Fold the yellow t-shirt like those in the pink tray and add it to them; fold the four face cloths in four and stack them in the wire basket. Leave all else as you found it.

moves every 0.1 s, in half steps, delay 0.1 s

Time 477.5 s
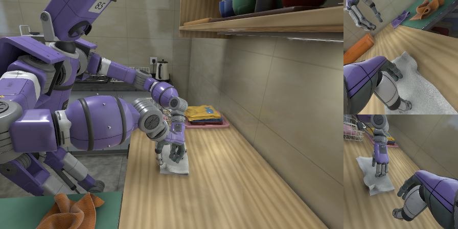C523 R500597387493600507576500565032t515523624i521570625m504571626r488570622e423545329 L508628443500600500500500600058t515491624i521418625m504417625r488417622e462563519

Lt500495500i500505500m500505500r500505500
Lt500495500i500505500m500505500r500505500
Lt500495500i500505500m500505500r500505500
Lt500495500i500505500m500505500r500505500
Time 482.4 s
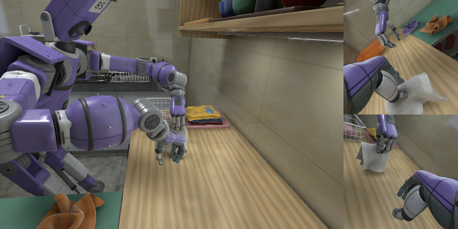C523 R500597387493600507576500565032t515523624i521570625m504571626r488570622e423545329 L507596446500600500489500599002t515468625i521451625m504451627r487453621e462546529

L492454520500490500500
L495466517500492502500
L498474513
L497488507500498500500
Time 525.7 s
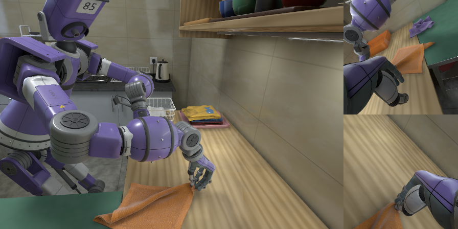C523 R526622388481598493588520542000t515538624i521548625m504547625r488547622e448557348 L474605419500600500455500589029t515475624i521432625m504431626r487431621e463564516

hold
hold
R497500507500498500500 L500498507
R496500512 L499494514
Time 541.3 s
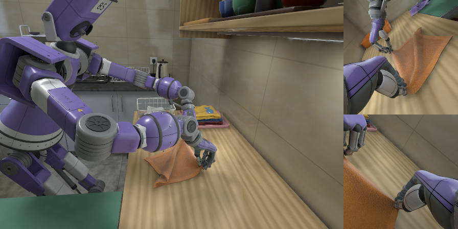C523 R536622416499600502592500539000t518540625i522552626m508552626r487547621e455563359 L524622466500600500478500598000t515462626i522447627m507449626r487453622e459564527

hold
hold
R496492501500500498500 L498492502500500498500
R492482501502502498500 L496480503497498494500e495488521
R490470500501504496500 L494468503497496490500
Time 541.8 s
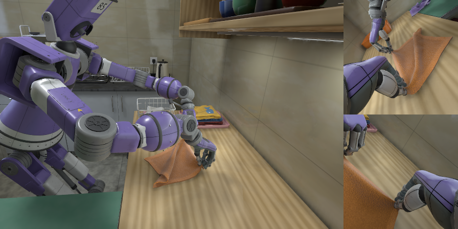C523 R535621416500600502592499539000t518540625i522552626m508552626r487547621e455563359 L524621466501600500478500597000t515462626i522447627m507449626r487453622e459564528

R488462498503504495500 L494460503496494488500
R486454500505504493500 L492452503496494486500
R484446500505506493500 L493444505495494483500
R482438501505506493500 L493438505495492481500
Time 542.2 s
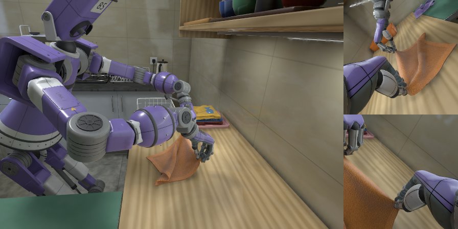C523 R533612416504600505593494536000t518540625i522552626m508553626r487547621e453561355 L523611466511599497474505596000t515462626i522447627m507449626r487453622e456561535

R482436501505506493500e488476476 L493436505495492481500
R482438501505506493500e488476477 L494436503495492481500
R484436500505506493500e489478479 L496434503493492481500
R486436500507506491500e489480481 L497434505494490485500
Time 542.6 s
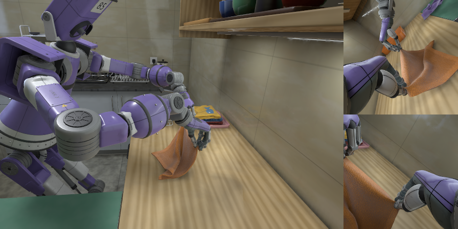C523 R529596416511599509594487531000t518540625i522552626m508553626r487547621e449556349 L522596467527596494469514594000t515462626i522447627m507449626r487453622e452555545

R486436502507506491500 L497436505496490486500
R486438502505508491500 L498436502498490486500e495472517
R486436502504508489500 L498436502498490488500e494472515
R486436502504508489500 L498436502496490488500e494476513
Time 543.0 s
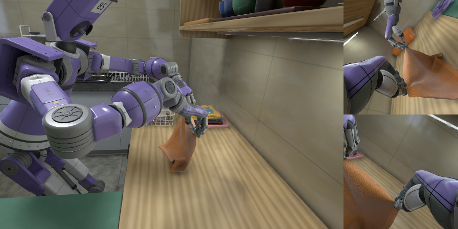C523 R526583417519597512595479525000t518540625i522552626m508553626r487547621e447552346 L522582468537593495463520591000t515462626i522447627m507449626r487453622e450550549

R486436502504508489500 L501436504496490486500
R488440502504508489500 L499440504496490488500
R490442503505508491500 L500442502496492488500
R492448503505506491500 L500448502497492490500
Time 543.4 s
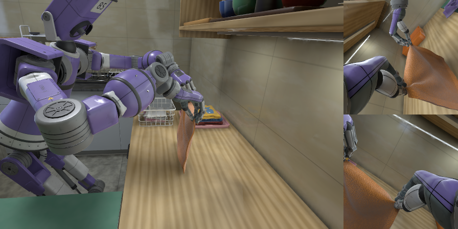C523 R524571417526596514594471519000t518540625i522552626m508553626r487547621e447549345 L522570469545589495459525588000t515462626i522447627m507449626r487453622e449547551

R494456503503506491500 L500458502499492492500
R496468503503504493500 L500466502499494492500
R496478503502502498500 L500476500499496494500
R498486500 L500488502
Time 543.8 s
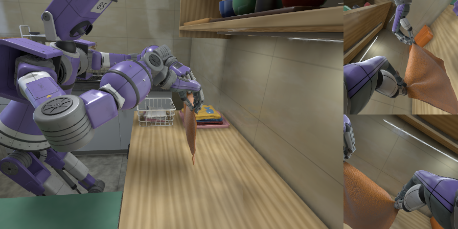C523 R523562418532594515593466515000t518540625i522552626m508553626r487547621e447547344 L522561469550586496457529585000t515462626i522447627m507449626r487453622e449544552

L500496500
R500500500
hold
hold
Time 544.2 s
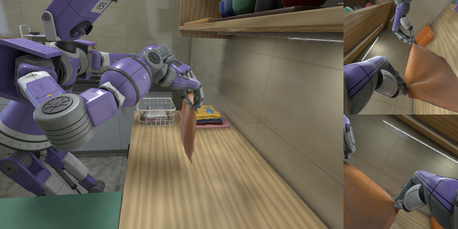C523 R523561418532594515593466515000t518540625i522552626m508553626r487547621e447547345 L522560469551586496456529585000t515462626i522447627m507449626r487453622e449544552

R500500500500502498500
hold
R500500500500500500500
hold
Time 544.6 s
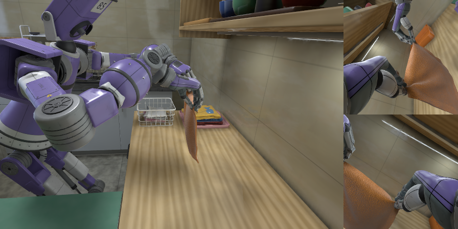C523 R523561418532594515593466514000t518540625i522552626m508553626r487547621e447547345 L522560469551586496457529585000t515462626i522447627m507449626r487453622e449544552

R500500500
hold
hold
hold
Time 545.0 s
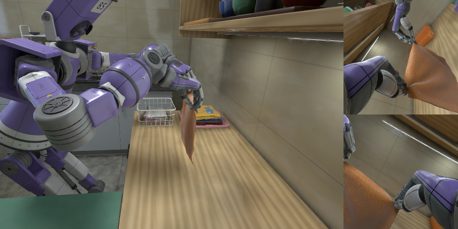C523 R523561418532594515593466514000t518540625i522552626m508553626r487547621e447547345 L522560469551586496457529585000t515462626i522447627m507449626r487453622e449544552

hold
hold
hold
hold
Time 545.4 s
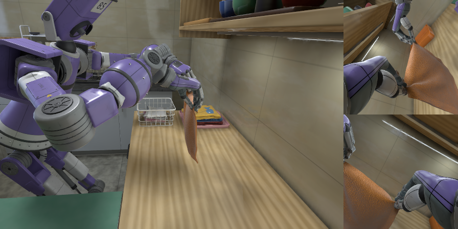C523 R523561418532594515593466514000t518540625i522552626m508553626r487547621e447547345 L522560469551586496457529585000t515462626i522447627m507449626r487453622e449544552

hold
hold
hold
hold
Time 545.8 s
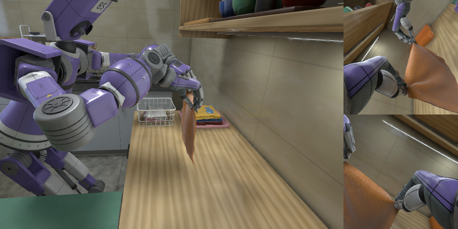C523 R523561418532594515593466514000t518540625i522552626m508553626r487547621e447547345 L522560469551586496457529585000t515462626i522447627m507449626r487453622e449544552

hold
hold
hold
hold
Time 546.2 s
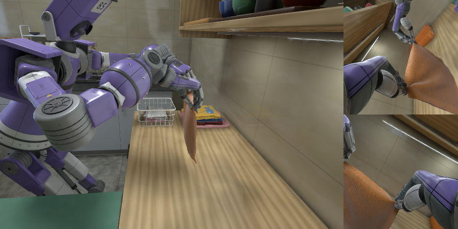C523 R523561418532594515593466514000t518540625i522552626m508553626r487547621e447547345 L522560469551586496457529585000t515462626i522447627m507449626r487453622e449544552

hold
hold
hold
hold
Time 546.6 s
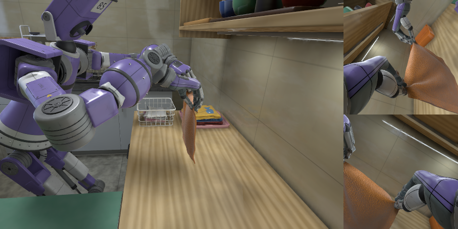C523 R523561418532594515593466514000t518540625i522552626m508553626r487547621e447547345 L522560469551586496457529585000t515462626i522447627m507449626r487453622e449544552

hold
hold
hold
hold
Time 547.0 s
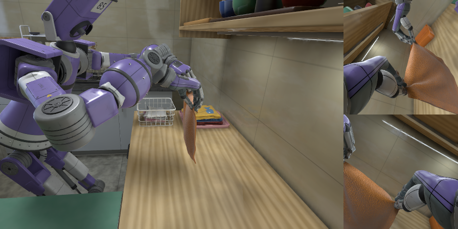C523 R523561418532594515593466514000t518540625i522552626m508553626r487547621e447547345 L522560469551586496457529585000t515462626i522447627m507449626r487453622e449544552

hold
hold
hold
hold
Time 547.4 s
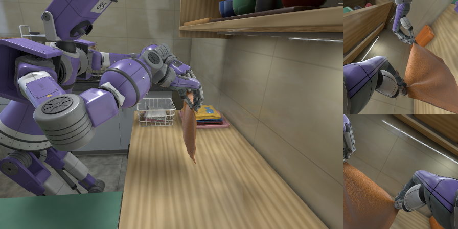C523 R523561418532594515593466514000t518540625i522552626m508553626r487547621e447547345 L522560469551586496457529585000t515462626i522447627m507449626r487453622e449544552

R506504501 L506504499
R514508500 L512508500
R520514499 L520514501
R522516501 L524518500
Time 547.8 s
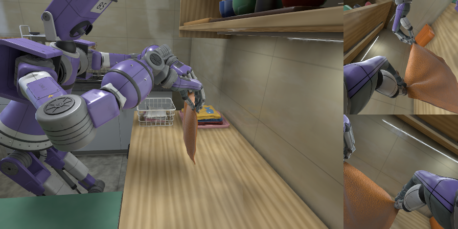C523 R524562418532594515593466514000t518540625i522552626m508553626r487547621e448547345 L524561469551586496456529585000t515462626i522447627m507449626r487453622e449544551

R526522500 L526524500
R526528500 L526528500
R520540499 L520538499e503512493
R510546498 L510546498500500498500e498516498
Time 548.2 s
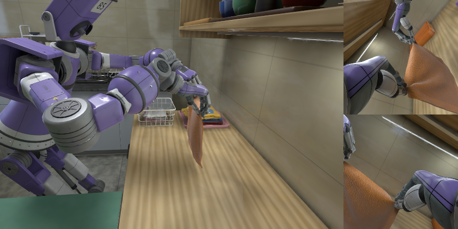C523 R530569418532594515593466514000t518540625i522552626m508553626r487547621e449550347 L530568469551586496456529585000t515462626i522447627m507449626r487453622e451547549

R488546500 L490546500501500496500
R470540501 L470542501501498496500
R458536500e477508481 L458536500501498496500
R456532501 L456532501
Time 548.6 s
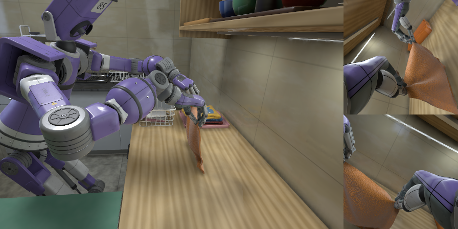C523 R525578418532593515593466514000t518540625i522552626m508553626r487547621e445554345 L525577469553585497457530585000t515462626i522447627m507449626r487453622e447552551

R457532498 L456532501502498498500
R458534500 L455534499
R458534500500500502500 L457534498500500500500
R456534501501500504500 L456534501498502502500
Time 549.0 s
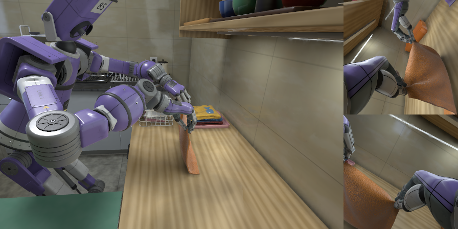C523 R517584418532593515593466514000t518540625i522552626m508553626r487547621e441555342 L517583469554584499456530585000t515462626i522447627m507449626r487453622e444556554

R456534501501500504500 L456534501499502504500
R456532501499500504500 L456532501499502504500
R455532499499500504500 L455532499
R457532498499500506500 L458532500499500504500
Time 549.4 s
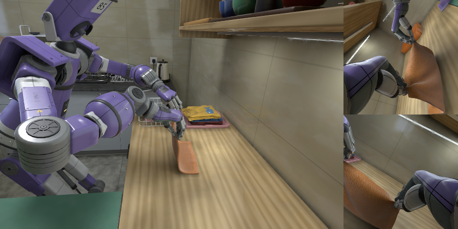C523 R507591418530594515594468514000t518540625i522552626m508553626r487547621e437558340 L507590469552585497457530585000t515462626i522447627m507449626r487453622e438560557

R458532500499500508500 L458532500499502506500
R458532500498500512500 L458532500499502508500e479504511
R464528500498500514500 L462530500500502510500e485500510
R468526501496500517500 L466526501500502510500
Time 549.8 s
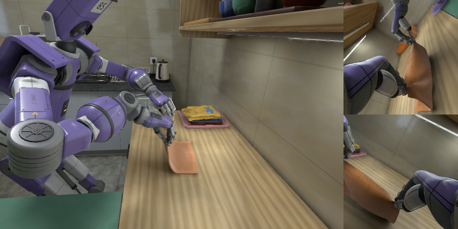C523 R498598418523596514596475514000t518540625i522552626m508553626r487547621e433559338 L498597469548587496456528585000t515462626i522447627m507449626r487453622e433563559

R474524500496500517500 L472522500500502510500
R478518501498500512500e502496498 L478518499501502508500
R482514501500500510500e502494498 L482514499501502506500
R486510500499500508500 L486510500501502506500
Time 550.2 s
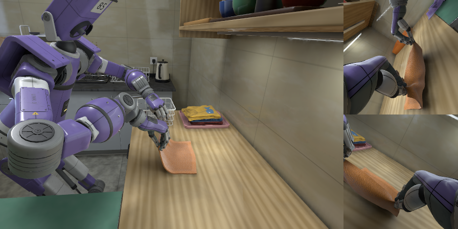C523 R492603418512599512598486515000t518540625i522552626m508553626r487547621e433559338 L492602469542590495456525586000t515462626i522447627m507449626r487453622e431564561

L492506501
R498502500
hold
hold
R506500499500500502500 L506500499498502500500
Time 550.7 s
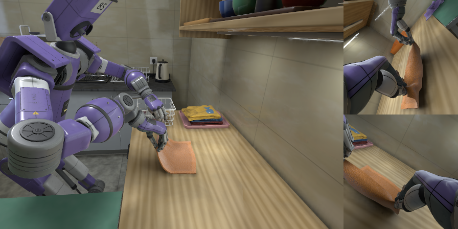C523 R491604418510599512598488515000t518540625i522552626m508553626r487547621e433559338 L490603469541591495456524586000t515462626i522447627m507449626r487453622e431564561

R512500500499500504500 L514500500498502502500
R518502499499502504500 L520502499499504504500
R522504499499502504500 L524502498499506506500
R528504500499502506500 L530504497497506509500
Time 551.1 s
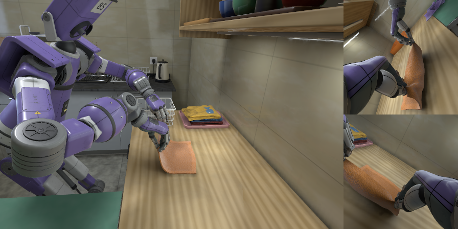C523 R493604418508599511598490514000t518540625i522552626m508553626r487547621e435559339 L493603469539592494457524587000t515462626i522447627m507449626r487453622e432563561

R532506499499502508500 L536506499498506510500
R534510499500504510500 L540508500496508511500
R536512499500504510500 L542510500496510511500
R538514498500504510500 L544512499498510512500
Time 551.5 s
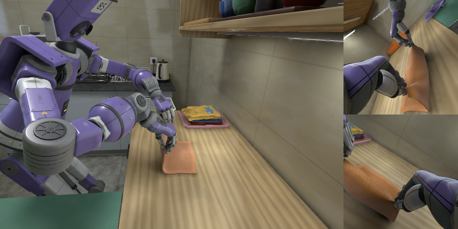C523 R499605418503599510599496513000t518540625i522552626m508553626r487547621e439560342 L500604468532594490460523589000t515462626i522447627m507449626r487453622e437560558

R538516498500502510500 L544514497498510512500
R536516499497502509500 L542516498498508512500
R534518499497504507500 L540518498498508512500e530498471
R532520497499504504500 L538520498500510512500e531502465
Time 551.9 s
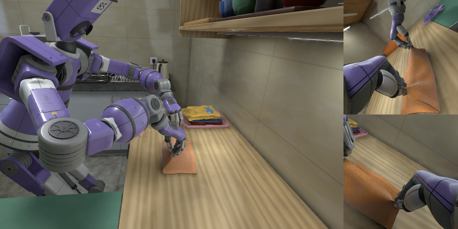C523 R507609417495599510599504511000t518540625i522552626m508553626r487547621e444561346 L509607468522597486464521591000t515462626i522446627m507449626r487453622e444559553

R532522497498504502500 L538524498500512512500e532508461
R530524497498504502500 L536526497502510514500
R528526498498504502500 L534528497502510514500
R526526498498506500500 L532528497502510512500
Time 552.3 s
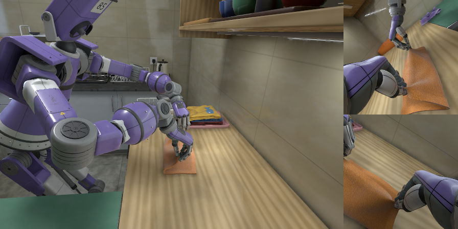C523 R513614417492599508599507508000t518540625i522552626m508553626r487547621e447563350 L517613467511598485469518593000t515462626i522446627m507449626r487453622e450560545

R524530498498506498500e511508517 L528534500502512510500
R520530499497506494500e508508513 L526532500501512506500
R516528500497506492500 L522532499501510504500
R512524500497504492500 L518528499500510502500
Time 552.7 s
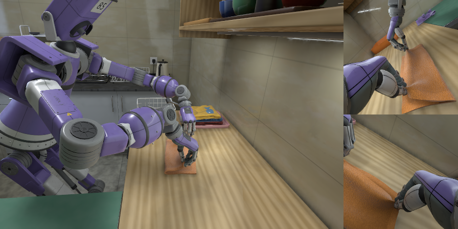C523 R519620416494600507600506503000t518540625i522552626m508553626r487547621e449565353 L523619467503599485476515596000t515462626i522446627m507449626r487453622e456563534

R510522500497504492500 L514522500500508502500
R506518499499504494500 L508518501500506502500
R504514499499502496500 L506516499500504500500
L504508499500502500500
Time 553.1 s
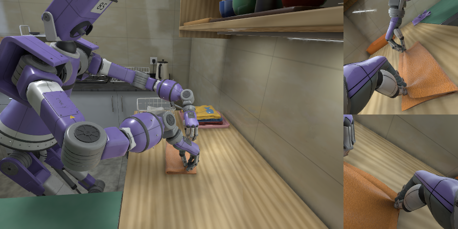C523 R521624416499600505600501500000t518540625i522552626m508553626r487547621e449568355 L525624467500599485482515597000t515462626i522446627m507449626r487453622e459566527

hold
L500500500
hold
Rt504543475i497474486 Li496530485
Rt502531484i498484492m496492495r500506501 Lt504467484i498519491m498507495r500494501
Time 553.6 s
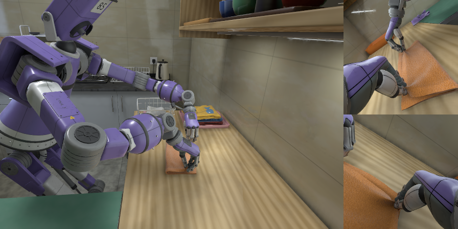C523 R521625416500600505600500500000t518540625i522552626m508553626r487547621e449568355 L526625467500599485483515597000t515462626i522446627m507449626r487453622e459566525

Rt499505496i499502498m497505498r500511500 Lt501493496i499499499m498493499r499482502
Rt498486499i499515499m498514499r500519501 Lt500513499i500486499m499488499r500480501
Rt497482500i498518500m499515500r501513500 Lt500517499i501486499m498482500r501488499
Rt498481500i499515499m499514500r500509500 Lt500518500i501485499r501492498
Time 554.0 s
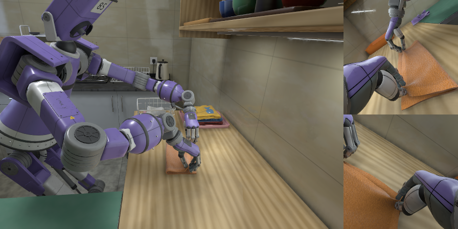C523 R521625416500600505600500500012t516535624i521562625m505562625r487562622e449568355 L526625467500599485483515597012t515466624i521439626m505440625r487435623e459566525

Rt499492500i499505499m499506500r500507499 Lt500507500i500494499m499493500r500495499
Rt500499500i500499500 Lt500501500i500499500m500499500
Rr500503500
hold
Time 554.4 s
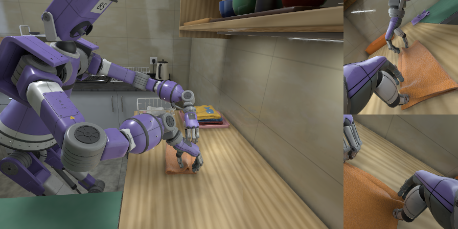C523 R521625416500600505600500500033t515523624i521570625m504571625r488570621e449568355 L526625467500599485483515597033t515477624i521430625m504430625r487430621e459566525

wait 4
R500490500 L500492500
R500478500 L500482500
R500466500 L500470500
R500458500 L500462500
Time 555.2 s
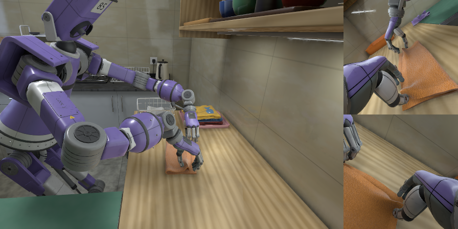C523 R521622416500600505600500500031t515524624i521570625m504571625r488570622e449567354 L526623467500599485483515597032t515477624i521430626m504430625r487430621e459565526

R499454494500502500500 L500458500502502500500
R496456488500504500500 L495460497504504499500
R491462481500506500500 L491462491506506497500
R490464477500506500500 L488466488506506497500e504474512
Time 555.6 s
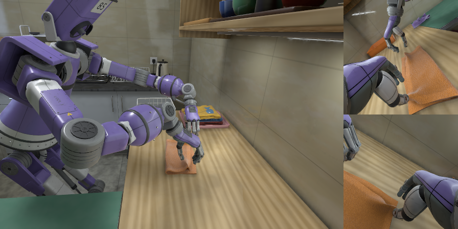C523 R521614415500600505600500499031t515524624i521570625m504571625r488570622e449564353 L526615467500599486484513598032t515477624i521430626m504430625r487430621e460562528

R490472477 L490470487504504497500
R493480483500502500500 L490478489504502499500
R497492490 L495490495502502500500
hold
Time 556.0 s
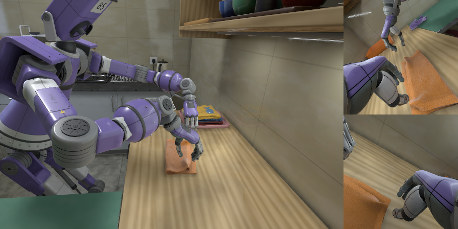C523 R519608411500600505600500496031t515524624i521570625m504571625r488570622e447561349 L523609464501599490487510599032t515477624i521430626m504430625r487430621e460557530

R500500500
hold
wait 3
L498500498
hold
